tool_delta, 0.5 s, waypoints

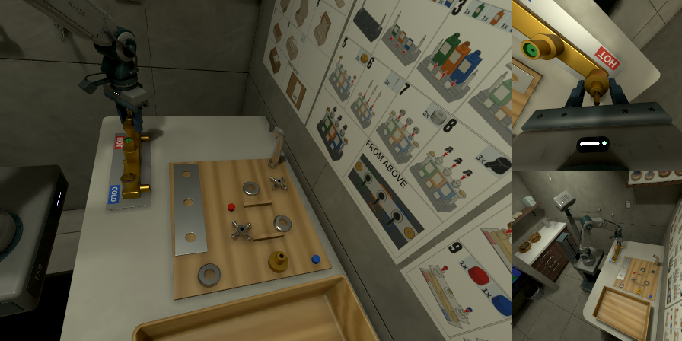R -272 479 603, 0 100 0, -87 0 50, 44. Base. Camera 1432, 13 70 70, 98 -19 0

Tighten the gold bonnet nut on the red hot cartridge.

R500500502500499598494 B500500500
